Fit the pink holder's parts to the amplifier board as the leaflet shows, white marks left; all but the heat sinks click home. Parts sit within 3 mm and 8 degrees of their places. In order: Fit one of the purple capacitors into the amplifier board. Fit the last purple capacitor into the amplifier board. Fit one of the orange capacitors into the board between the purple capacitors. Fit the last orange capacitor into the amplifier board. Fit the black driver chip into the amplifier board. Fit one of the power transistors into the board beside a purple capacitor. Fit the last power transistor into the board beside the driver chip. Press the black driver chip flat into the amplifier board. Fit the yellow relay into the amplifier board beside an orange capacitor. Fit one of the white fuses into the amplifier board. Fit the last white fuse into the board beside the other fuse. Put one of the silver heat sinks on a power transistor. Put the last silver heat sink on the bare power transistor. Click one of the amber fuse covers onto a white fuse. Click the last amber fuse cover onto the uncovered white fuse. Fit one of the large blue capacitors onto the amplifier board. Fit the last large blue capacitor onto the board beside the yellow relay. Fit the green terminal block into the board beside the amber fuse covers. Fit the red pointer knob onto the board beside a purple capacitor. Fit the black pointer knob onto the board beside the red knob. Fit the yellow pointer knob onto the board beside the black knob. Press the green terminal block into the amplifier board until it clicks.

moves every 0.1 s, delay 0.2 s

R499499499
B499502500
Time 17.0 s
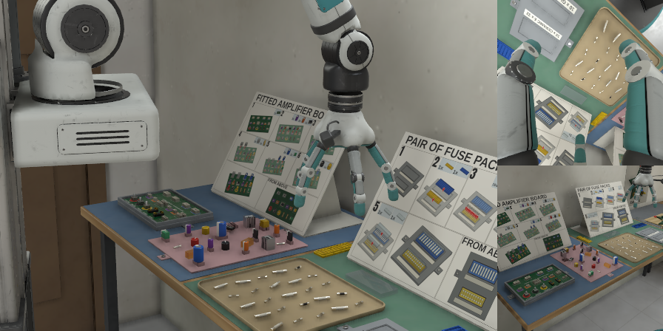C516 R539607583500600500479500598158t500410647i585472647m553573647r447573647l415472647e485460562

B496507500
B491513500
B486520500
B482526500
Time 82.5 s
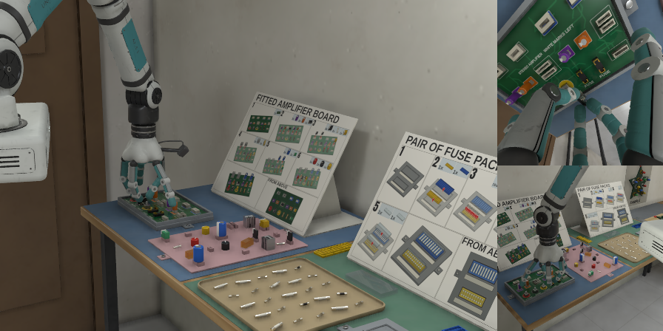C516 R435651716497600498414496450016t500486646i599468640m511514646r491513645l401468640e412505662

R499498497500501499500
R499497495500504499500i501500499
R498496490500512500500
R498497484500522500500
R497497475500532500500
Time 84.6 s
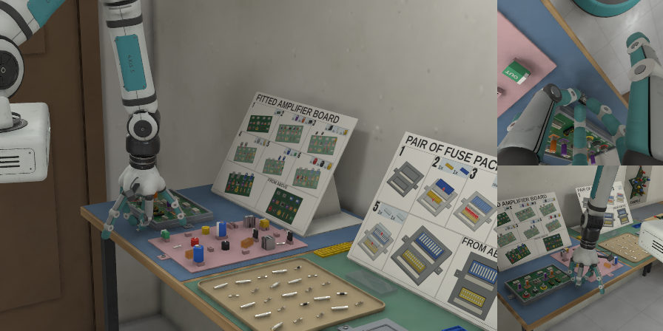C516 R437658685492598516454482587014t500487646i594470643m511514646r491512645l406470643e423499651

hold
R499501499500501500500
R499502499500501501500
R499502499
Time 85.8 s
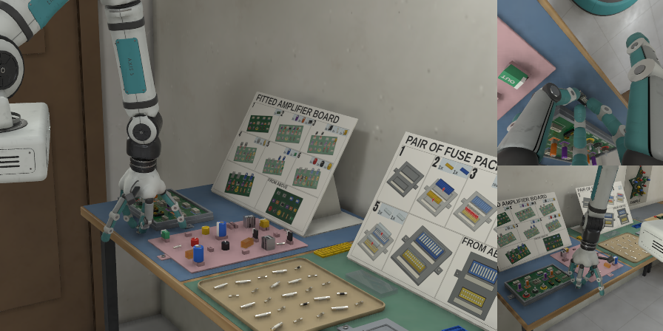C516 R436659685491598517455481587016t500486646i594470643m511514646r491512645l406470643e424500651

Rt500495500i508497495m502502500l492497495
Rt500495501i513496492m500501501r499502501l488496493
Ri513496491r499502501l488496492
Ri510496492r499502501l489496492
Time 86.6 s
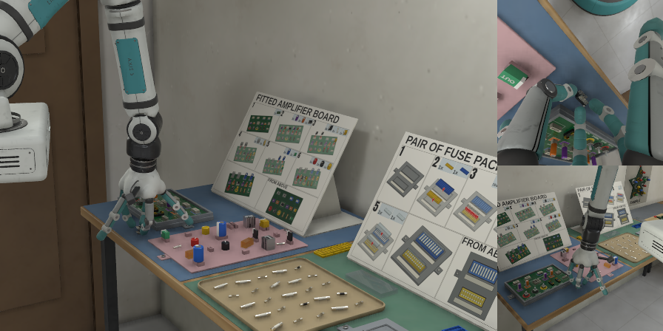C516 R436659685491598517455481587026t500479647i607465635m513518647r488517646l391464632e424500651

R498498499497500499500t500495500m502503499r497504500
R498496499495500497500m502503500
R499495500494500496500i501500499
R499495500493500496500
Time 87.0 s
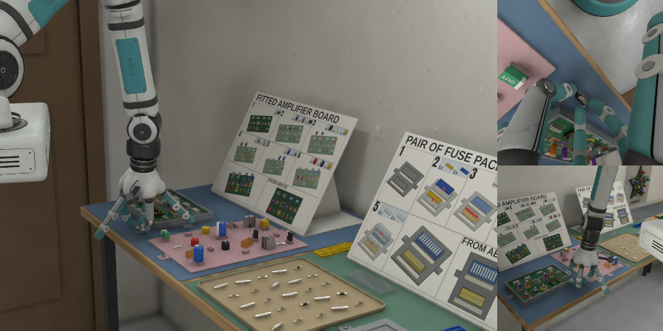C516 R436659685491599515455483588030t500477647i612464630m513518646r487518646l387463629e423500651

R499495499493500496500
R499496499494500496500
R500496499495501497500
R500497499497501498500
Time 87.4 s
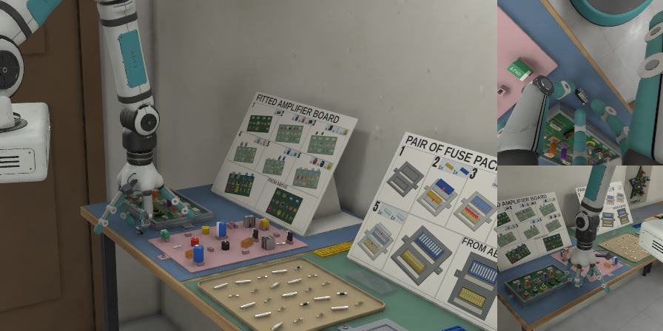C516 R436657685497600505454494589035t500474647i612464630m515520647r485521646l387463629e419499653

R500498499499500499500
R499499499
hold
hold
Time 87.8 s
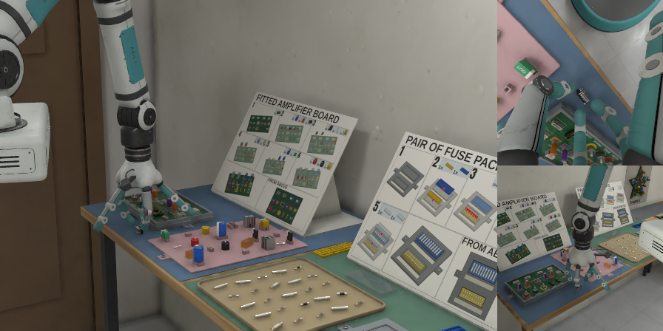C516 R436656685500600500455500589035t500474647i613464629m515520647r485521646l387463629e417498654

R497499502
R495499507
R492500511
R490501514
R492501512
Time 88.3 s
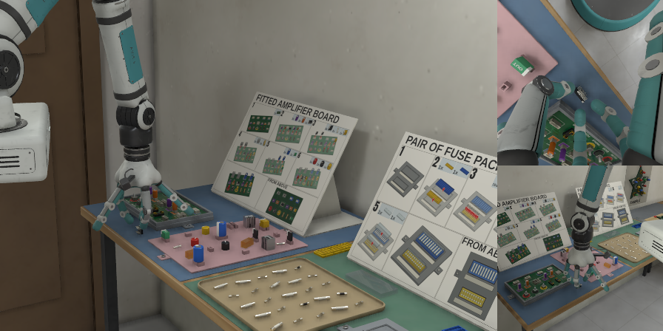C516 R436656687500600500455500589035t500474647i613464629m515520647r485521646l387463629e416499655

R495501507
R497502502
R499502500500500500500
hold
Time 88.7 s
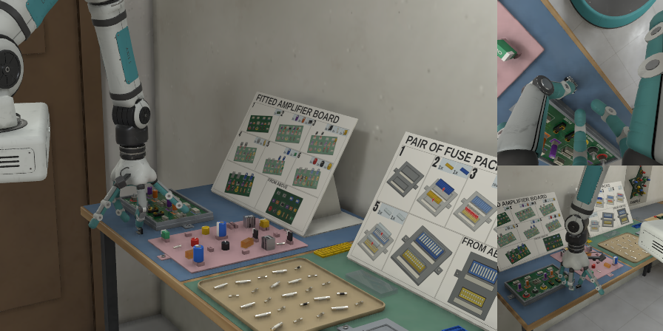C516 R432657692500600500455500589035t500474647i613464629m515520647r485521646l387463629e414500657

R499501499
hold
hold
R498501499
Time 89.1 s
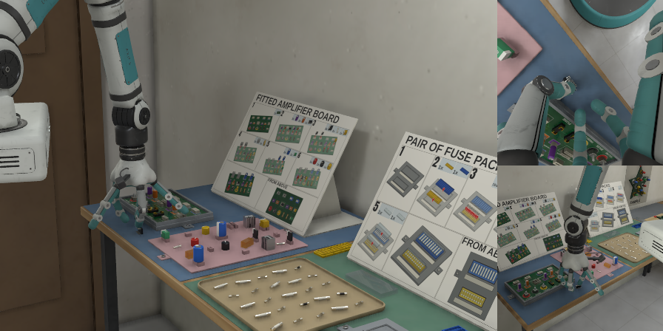C516 R432658692500600500455500589035t500475646i613464629m515520647r485521646l387463629e414501658

R497500498t500499501
R497500498
R497500498
Rt500498501
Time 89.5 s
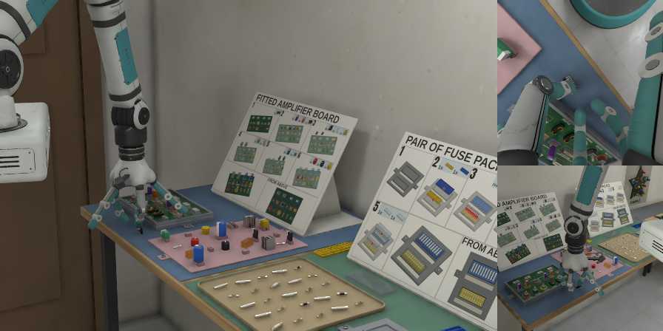C516 R432658692500600500455500589035t500475646i613464629m515520647r485521646l387463629e414501658

hold
hold
R499497498
R499494498t500501500m499498500r501499500
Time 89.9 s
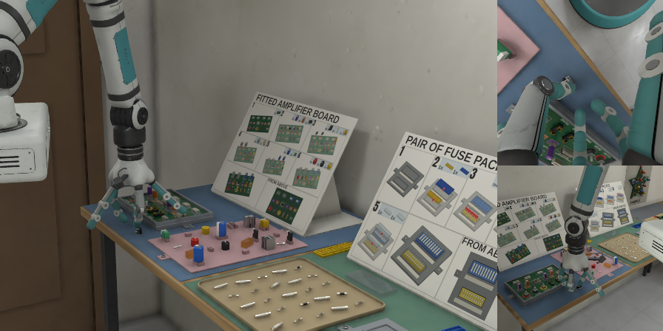C516 R431658692500600500455500589035t500475647i613464629m515520647r485521646l387463629e413500658

R500493498500503501500t500506500m497496500r502496500
R500494498500509501500m497496500
R502496497500521500500t500506500m497496500r503496500
R504497495500534500500t500505500m497496500r503496500
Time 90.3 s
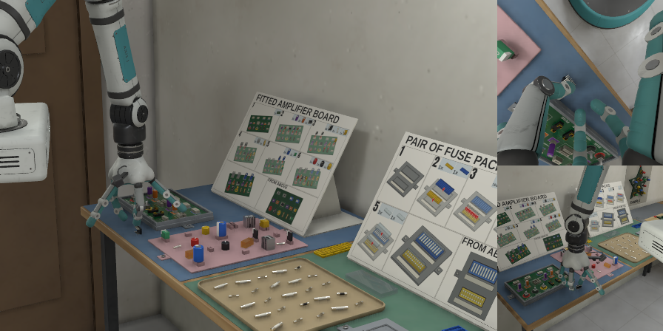C516 R431656692500600500456500590032t500476647i613464629m514519647r486520646l387463629e413499657

R506498494500545500500r503496500
R507498494500551500500t500504498i499500501m498497498r502498499l501500501
R507499494500553500500t500500499i500500499m499499500r501499500l500500499
R506499493500553500500
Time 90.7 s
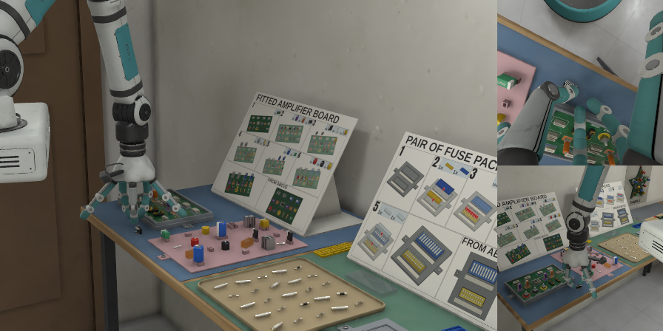C516 R433655690499600500502500600020t500483647i613464629m511515647r489515647l387464629e414498655

R506500494500550500500i501500499
R506501495500545500500t500500501l498499498
R504501496500533500500l498499498
R502500497500519500500
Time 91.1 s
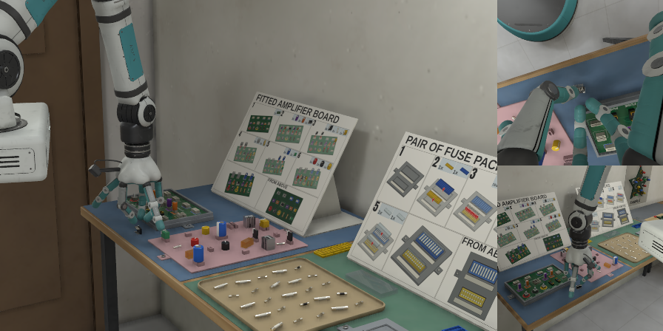C516 R436655688499600500572500570018t500483646i612464629m510514647r490514647l390465632e416498654

R500499498500508500500l496499496
hold
hold
R500501501500500499500
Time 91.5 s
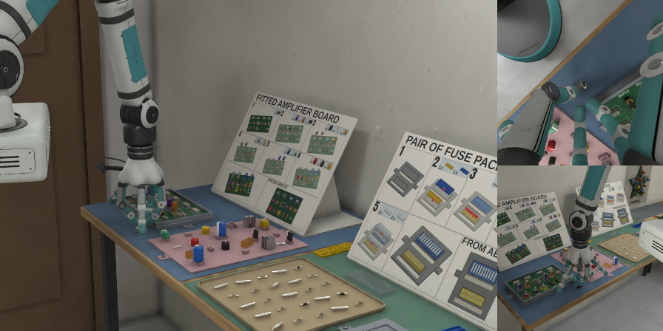C516 R437656687499600500591501542018t500483647i613463629m510514647r490514647l391464632e418498654

R502502503
R501503502
R500504500
R500503499
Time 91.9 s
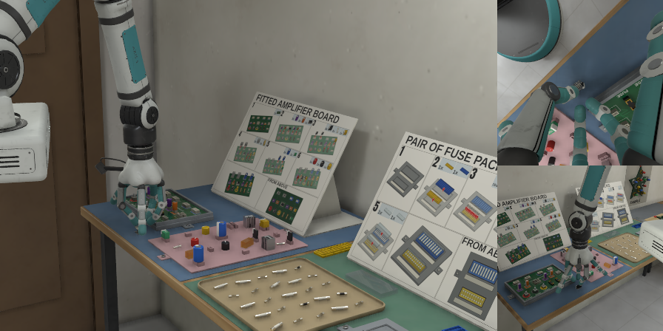C516 R438656688500600500591500541018t500483647i613464629m510514647r490514647l390464632e418499654

R500501499
R499500499
R499501499
Rt500499500
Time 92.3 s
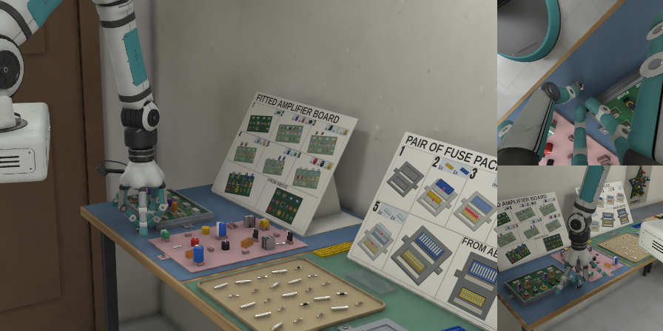C516 R438658688500600500591500541018t500483647i613464629m510514647r490514647l390464632e418500655

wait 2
R499500499
R497500498
R496500498
R496500497t500498501
R496500497
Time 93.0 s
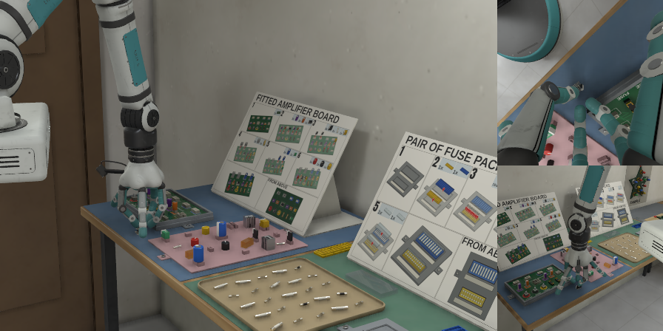C516 R438658688500600500591500541018t500484646i613464629m510514647r490514647l390464632e418501655

R496500498
hold
hold
hold
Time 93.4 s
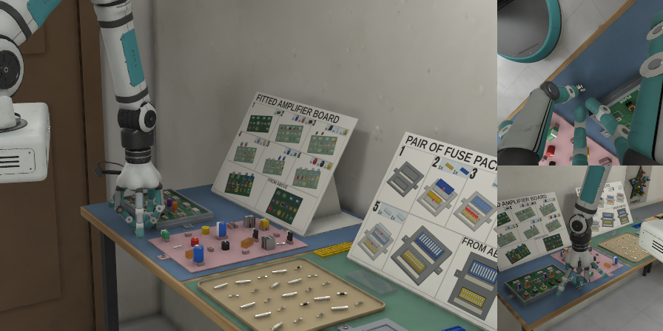C516 R436658687500600500591500542019t500483647i613464629m510514647r490514647l390464632e417500656

R498500498
R497500497
R497500497
R497500498
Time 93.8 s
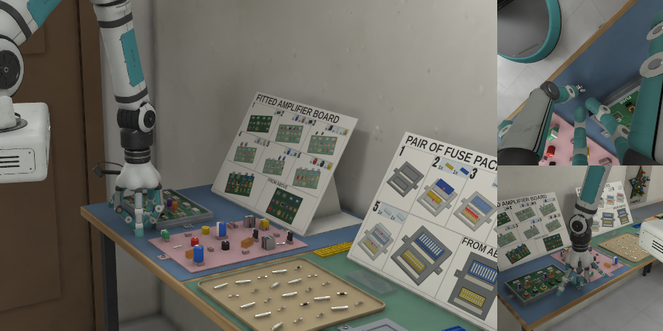C516 R436658687500600500591500542019t500482647i613464629m510514647r490514647l390464632e417500656

R496501498
R496501498
R496500497t500501500
R496500497
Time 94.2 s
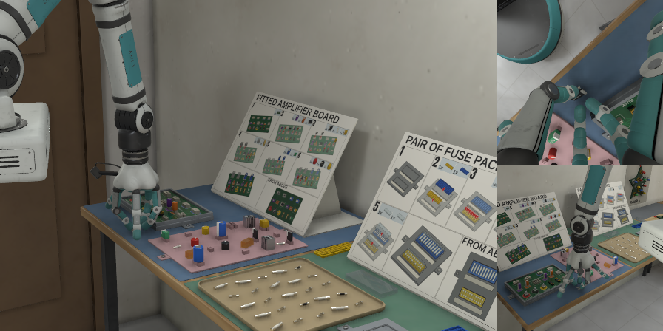C516 R434659686500600500591500542019t500482647i613464629m510514647r490514647l390464632e417500656

R496499497
R496498497
R497495498
R498493498t500499500m501501500r500501500
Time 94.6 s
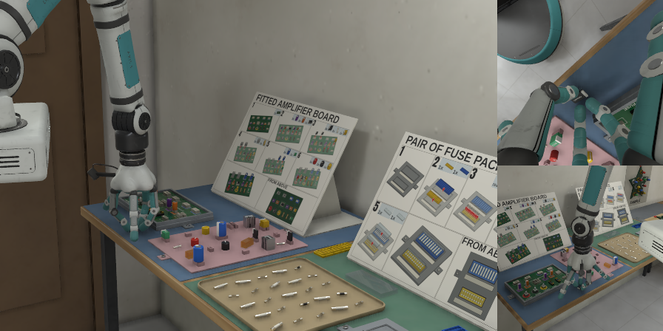C516 R433659686500600500591500542018t500483647i613464629m510514647r490514647l390464632e416500656

R498491497t500496500m502503500r498502500
R499492496
R500494495
R500496495
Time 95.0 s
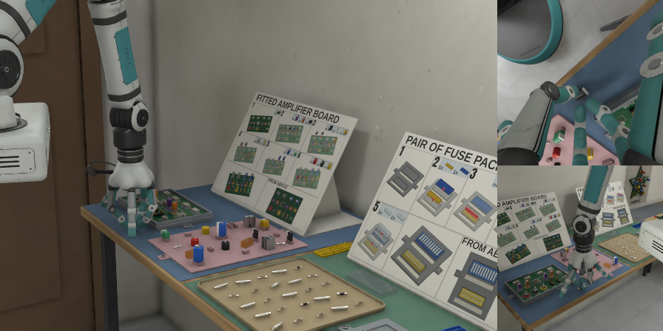C516 R432657685500600500591500542020t500482647i613464629m510514647r489515647l390464632e415498655

hold
hold
R499499499
hold
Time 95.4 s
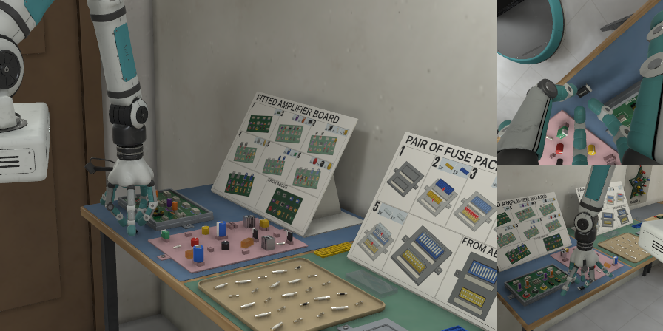C516 R432655684500600500591500542025t500479647i613464629m512516647r488516647l390464632e415497654

hold
R500502501
R500506504
R500510504
R500512502
R500509500
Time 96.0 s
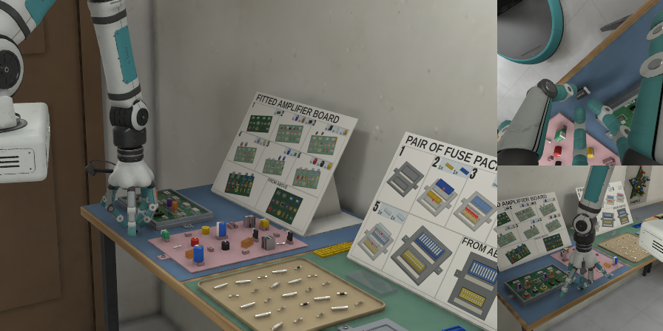C516 R432657685500600500591500542025t500479647i613464629m512516647r488516647l390464632e415498655

R500505499
hold
R499500499
hold
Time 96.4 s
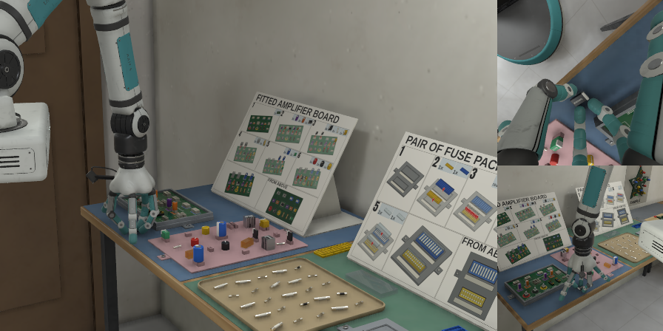C516 R432661685500600500591500542025t500479647i613464629m512516647r488516647l390464632e416501657

R499500499t500504500m498496500r502497500l497499497
Rt500506500m497495500r503496500
Rt500506500m497495500r503496500
R499500498499500500500t500506500m496495500r504496500
Rm496495500r504496500
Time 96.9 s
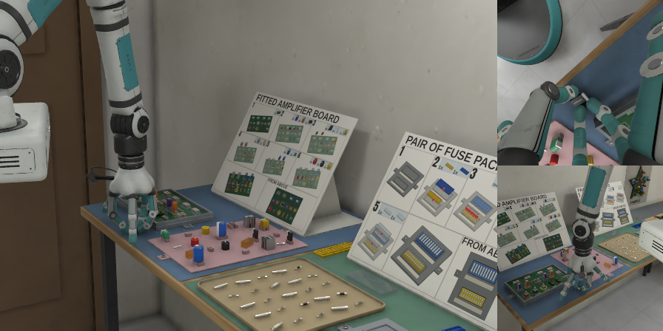C516 R432661686500600500591500542018t500484647i613464629m510514647r490514647l390464632e416502657

Rt500503498m498497498r501498498l498499498
R499501498500500500500t500506496i496501504m497496496r502496497l500500499
Ri494502505l502501502
Rt500505497i494502505l504501503
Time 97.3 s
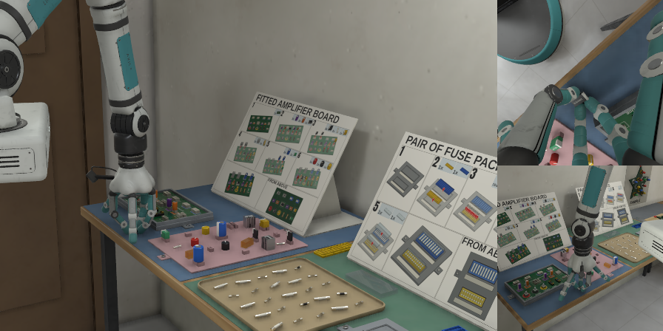C516 R432661686500600500591500541014t500485648i613464629m509512648r491512647l390464631e416501657

R500500499i494502505m498496498l503501502
Ri494502505l502501502
Ri494502505l505502503
hold
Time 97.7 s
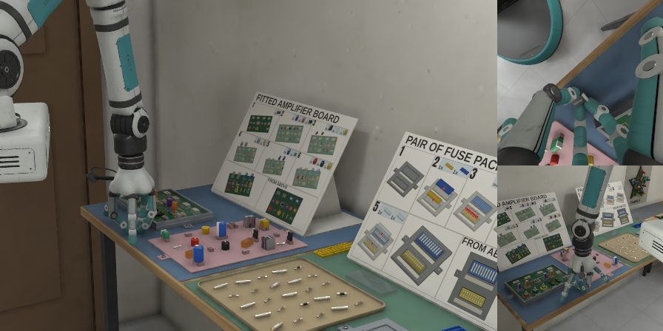C516 R432661685500600500591500541013t500486647i606466635m508512647r492512647l394466635e416502657

hold
R500497501i499500500m499496498r501496498l504501503
R502492507
R506482522500498500500
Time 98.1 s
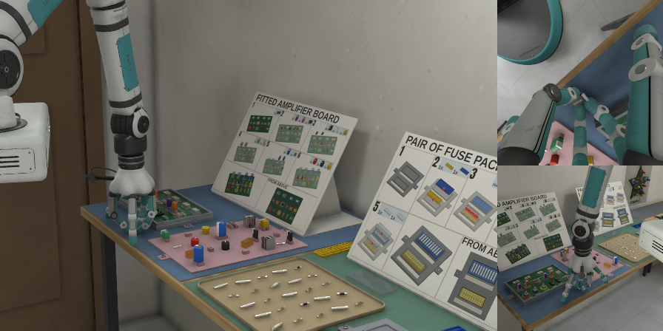C516 R432661685500600500591500541013t500486647i601467639m508512647r491512647l399468638e416502657

R510474537500497500500i497501501
R514475551500496500500
R517481560500496500500
R518491562500495500500
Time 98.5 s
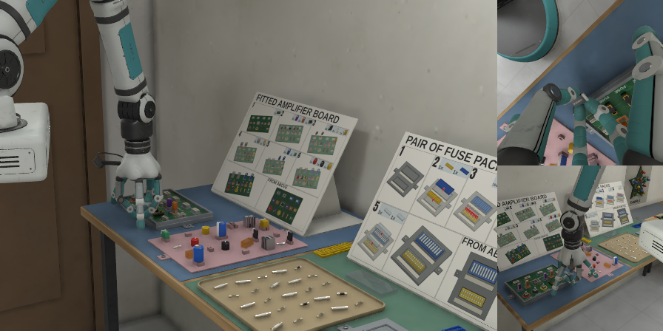C516 R436653697500600500590500544013t500485647i599468640m508512647r491512646l402468641e414500657

R516499557501495500500
R512506542501497500500
R507509527
R503508512501499499500
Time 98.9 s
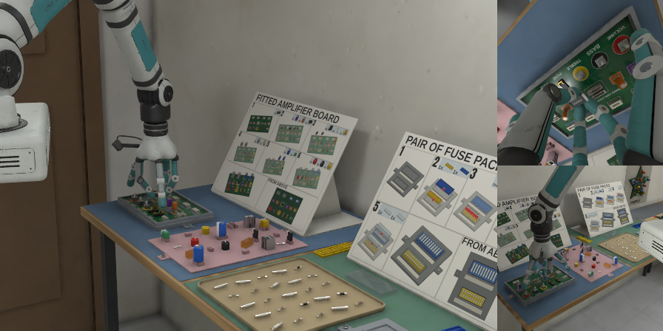C516 R444651723500600499586500550013t500485647i597468640m509512647r491512646l402468641e415508663

R501505503
hold
R499500499
hold
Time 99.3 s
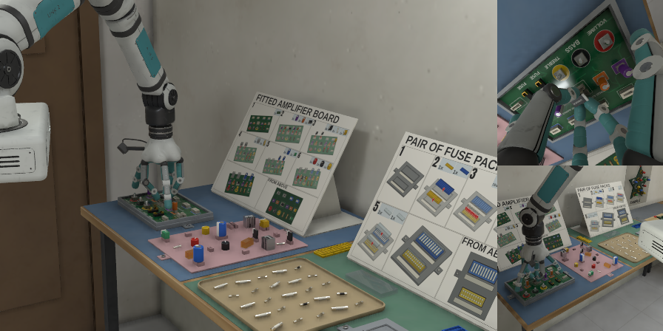C516 R445654728500600500586500551013t500485647i597468640m509512647r491512646l402468641e415515667

hold
R500500498m500497499r500496499l500500499
R500502498i502499500r500497499l499500499
R499503499t500504498i503499499l498499498
R499502499t500503499m500498500r500498499l498499499
R499501499t500501500i499501500m500499500r500499500l500500501
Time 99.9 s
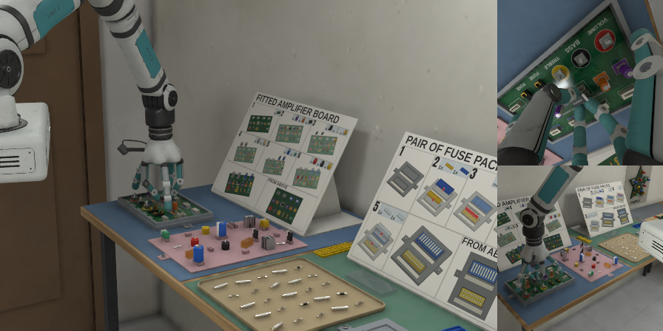C516 R445655728501600500586500551014t500485647i598468640m509512647r491512647l403468641e416516667

Rt500499500m500500499r500501500l502501501
Ri498501501m500500499
Rt500499499i499500500m501501499r499501500
Rm501501500r499502500
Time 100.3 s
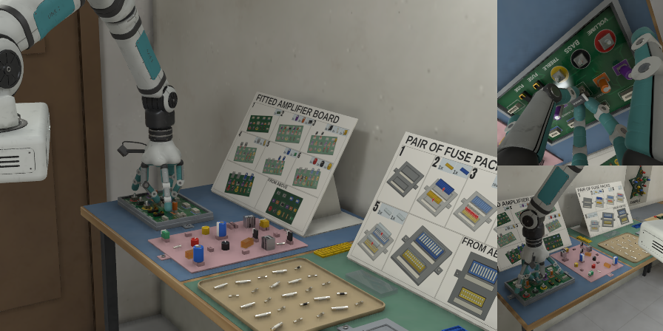C516 R445656728501600500586499551015t500484647i598468640m509512647r491512647l401468640e416516667

Rt500497500m503503501r497504501
Rt500497500r497505501
Ri502499499m502502500r497504501l498499499
Ri507498496r500501500l492497495
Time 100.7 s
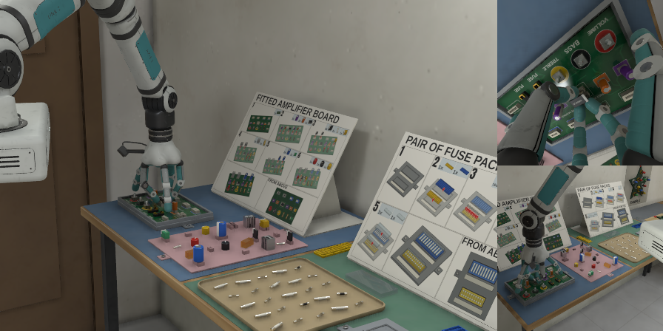C516 R445656728501600500586500551018t500483647i597469640m510513646r490513646l403469641e416516667

Ri509497494l490497494
Ri509497494l490497493
Ri508497494l492497493
Ri507498495
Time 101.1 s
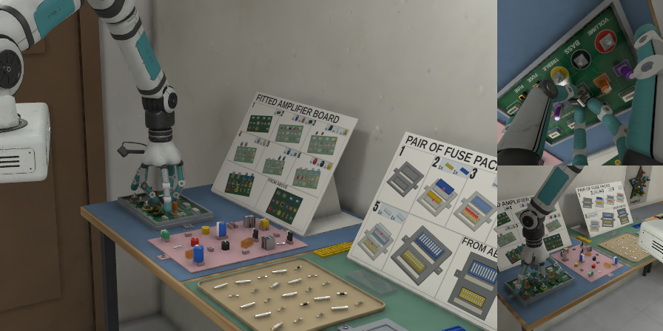C516 R445656728501600500586500551023t500481647i603467637m512515646r488516647l396466637e416516667

hold
R500498499l498499498
R499493499500501501500i501499499
R499489499i502499498
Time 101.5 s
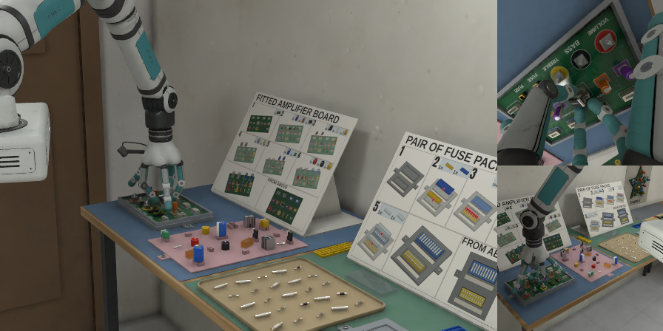C516 R445656728501600500586500551023t500481647i611464631m512515646r488516647l392465633e416516667

R498490498l496499496
R497493497t500502500i501500499m499499500r501498500l495499495
R494496496t500502499i499500500m499499499r502498499l496499496
R492498494t500502499i498501502l498499498
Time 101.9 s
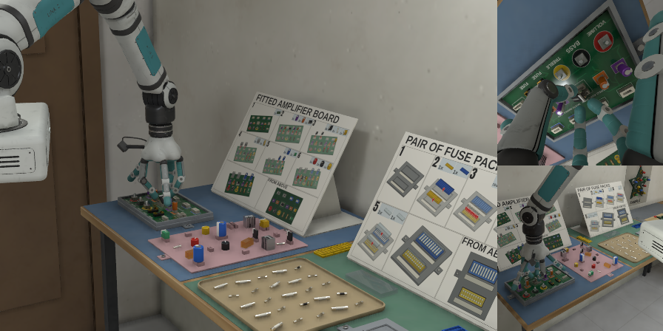C516 R445653728500600500586500550023t500481647i613463629m512515646r488516647l392465633e415514666

R493499494t500501500i501500499m499500500l496499496
R496499496t500501500i499501501m499499500r501499500l497499497
R498500498i496501503l498499498
Ri495501504l498500499
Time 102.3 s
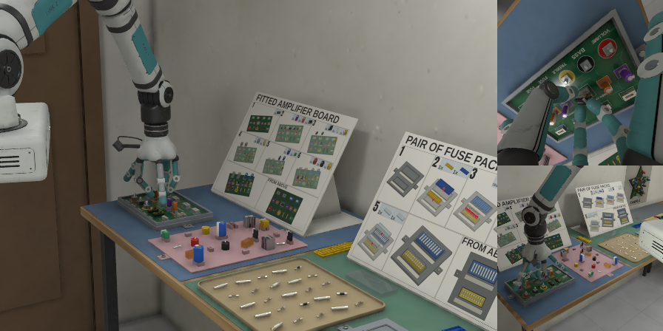C516 R442652726500600500586500551019t500483646i612464630m511515646r490514646l392465634e414512666

Rt500499501i502499498m500500501r499501501l493498494
Rl496499497
Rr499501500l497499497
R499500498
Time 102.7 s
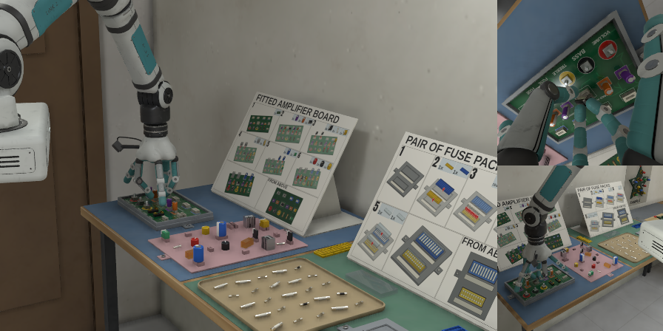C516 R442653726500600500586500550019t500483647i610464632m510514647r490514647l389464631e414512666

R499503499i501500499l498499498
R499505499
R499506499
R499507498m499500499l499500499
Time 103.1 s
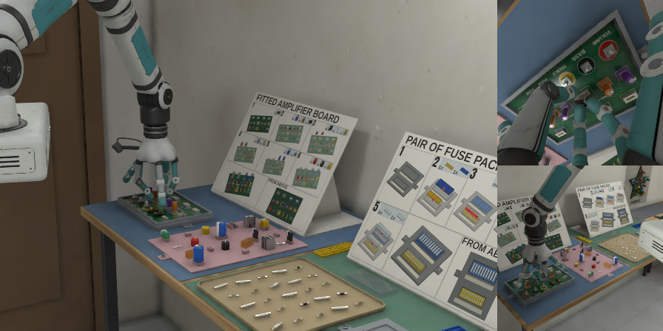C516 R442653726500600500586500550019t500482647i612464629m511514647r490514646l389464631e414513666

R499507497500500500500m498501500
R499507497m497502499
R498507497m496502500
R498508496
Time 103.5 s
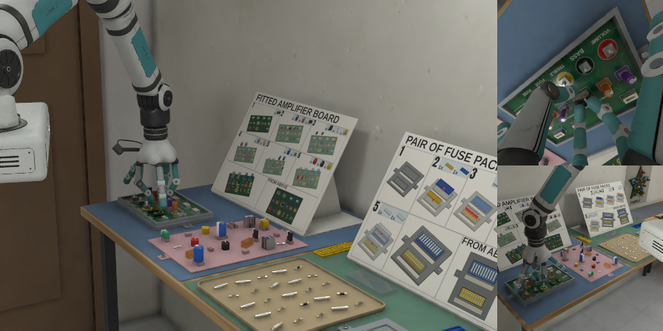C516 R443654727501600501586499550018t500482647i612464629m513513647r491512644l387464629e414513666

R498508496m494502499
R498508496r498503504
R499506496m493502498r497503504
R499507496m492502499r496504505
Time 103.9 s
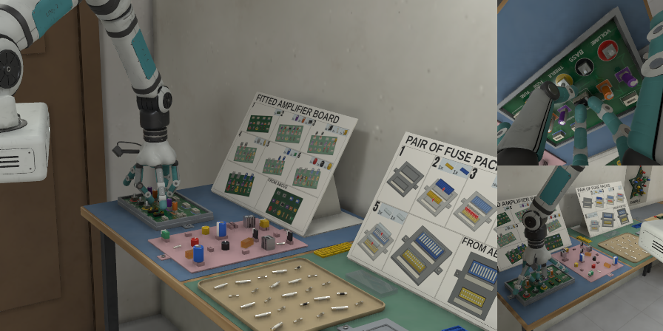C516 R442655727501600501586499551018t500482647i612464629m514513647r492512643l387464629e414514667

hold
Rm491503499r495506506
Rm490503498r494507506
Rr494508507
R500501498500500500500m490503498r493509507
R499503496499500501500m489503498r492510507
R499506495r492511507
